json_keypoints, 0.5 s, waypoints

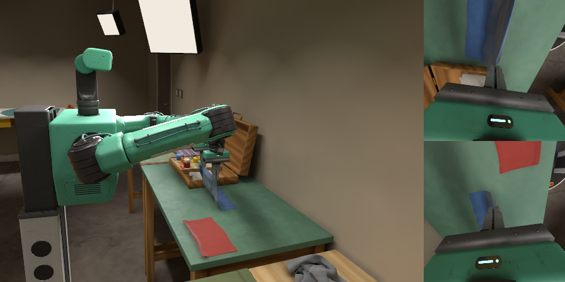R 565 50 163, 0 0 -100, -100 -3 0, 3. L 561 243 163, 0 0 -100, -100 -4 0, 2. Base. Camera 150 -1209 648, 29 93 -24, 96 -29 3
{"right": {"points": [565.4, 50.3, 282.9, 576.6, 50.6, 162.8, 554.0, 49.8, 162.9]}, "left": {"points": [561.7, 243.0, 282.9, 550.1, 242.6, 163.0, 572.6, 243.5, 162.9]}, "base": [0.0, 0.0, 0.000]}

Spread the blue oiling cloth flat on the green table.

{"right": {"points": [526.4, 49.8, 248.6, 538.5, 50.1, 128.5, 513.6, 49.2, 128.6]}, "left": {"points": [522.9, 242.2, 248.4, 509.7, 242.0, 128.5, 534.5, 243.1, 128.4]}, "base": [0.1, 0.0, 0.000]}
